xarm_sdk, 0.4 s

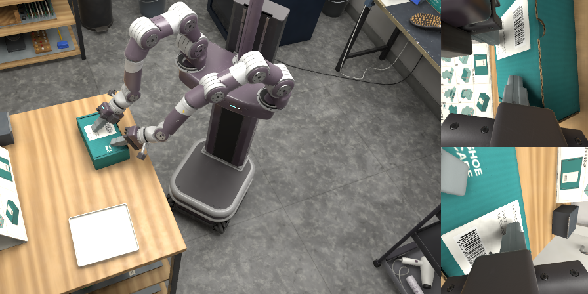R 455 -402 896, 57 -42 -70, 57 -42 71, 0. L 470 -302 886, 35 -80 -48, -19 45 -88, 0. Base. Camera 1323 379 2400, -57 -16 -81, -44 89 13
right.set_servo_cartesian([455.2, -402.3, 895.7, 134.7, 0.1, 53.5])
right.set_gripper_position(0)
left.set_servo_cartesian([469.8, -301.6, 885.6, -118.9, 0.3, -156.5])
left.set_gripper_position(0)
base.move(0.0, 0.0, 0.0)

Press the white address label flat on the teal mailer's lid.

right.set_servo_cartesian([473.1, -414.9, 887.1, 134.8, 0.1, 53.5])
right.set_gripper_position(2)
left.set_servo_cartesian([468.7, -300.2, 879.7, -119.8, 0.2, -156.5])
left.set_gripper_position(30)
base.move(0.0, -0.1, 0.0)
